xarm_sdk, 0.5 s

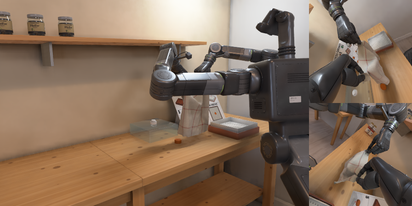R 411 239 1000, 1 1 -100, -47 88 1, 0, tips 15 40 123, 17 54 124, 6 45 63, -10 43 56, -22 42 51. L 337 385 997, 0 0 -100, -70 71 0, 0, tips 15 -38 124, 16 -53 125, 7 -44 67, -10 -41 60, -21 -40 54. Base. Camera -890 727 1156, 97 -15 -18, -16 -99 -2
right.set_servo_cartesian([410.8, 239.5, 1000.0, 179.7, 0.5, -152.0])
right.set_gripper_position(0)
right.move_thumb(15.3, 40.4, 123.1)
right.move_index(16.6, 54.2, 123.9)
right.move_middle(6.4, 45.2, 62.7)
right.move_ring(-10.4, 43.2, 55.8)
right.move_little(-21.9, 41.8, 51.2)
left.set_servo_cartesian([337.1, 385.3, 996.6, -179.9, -0.2, -135.4])
left.set_gripper_position(0)
left.move_thumb(15.0, -38.3, 124.1)
left.move_index(16.5, -53.2, 124.9)
left.move_middle(6.5, -44.3, 67.5)
left.move_ring(-10.1, -41.1, 59.9)
left.move_little(-21.2, -40.0, 54.4)
base.move(0.0, 0.0, 0.0)

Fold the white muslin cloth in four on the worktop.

right.set_servo_cartesian([410.5, 238.2, 998.0, 180.1, -0.2, -151.9])
right.move_thumb(15.7, 47.2, 120.8)
right.move_index(17.5, 48.1, 121.7)
right.move_middle(6.3, 44.4, 63.4)
right.move_ring(-10.7, 43.5, 55.5)
right.move_little(-21.4, 41.7, 51.2)
left.set_servo_cartesian([337.4, 384.8, 994.9, -179.9, -0.2, -133.6])
left.move_thumb(15.4, -39.9, 123.1)
left.move_index(16.5, -50.3, 123.8)
left.move_middle(6.5, -44.3, 67.6)
left.move_ring(-10.3, -41.1, 59.8)
left.move_little(-20.8, -40.0, 54.5)
